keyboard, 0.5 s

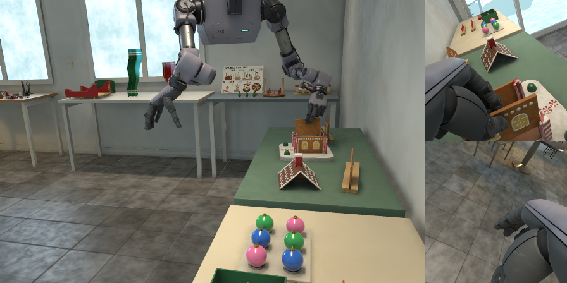R -181 259 1178, 3 99 -17, -94 9 34, 96, tips 15 -12 123, 26 105 124, 5 106 125, -16 106 122, -40 102 103. L 419 357 1584, -29 95 -6, 17 11 98, 0, tips 15 -39 124, 21 -54 125, 5 -53 125, -12 -43 56, -28 -40 51. Base. Camera 1299, -1 26 96, 100 5 0

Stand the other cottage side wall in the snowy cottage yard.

L> d2 f42 s1 i1 j2
